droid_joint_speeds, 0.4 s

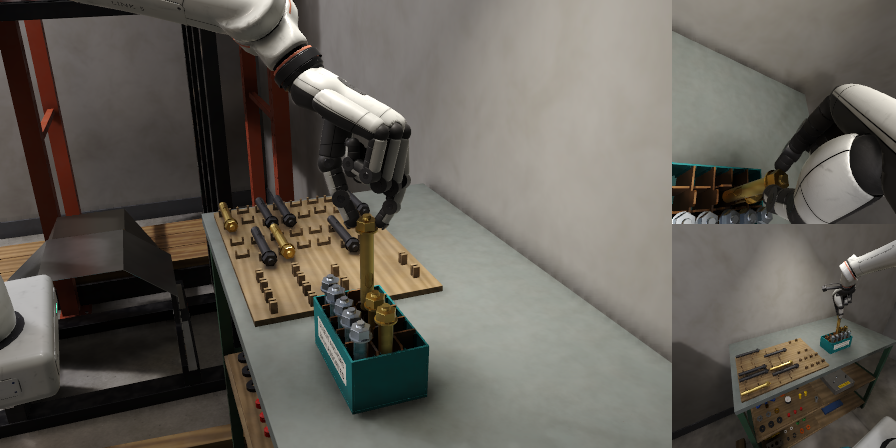R joints 24 7 96 -36 48 8, 611 -304 241, -8 -17 -98, 82 -57 3, 8, tips 22 46 176, 22 86 177, 10 64 89, -14 61 79, -31 59 72. Torso joints 497. Base. Camera 284 -982 553, 35 85 -40, 92 -39 -3

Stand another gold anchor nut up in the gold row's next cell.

[0.00, 0.09, 0.26, -0.10, -0.36, 0.35, 1.00, 0.000, 0.000, 0.000, 0.000, 0.000, 0.000, 0.000, 0.000, 0.000, 0.000, 0.000, 0.000, 0.000, 0.000, 0.000, 0.000, 0.000, 0.000, 0.000]
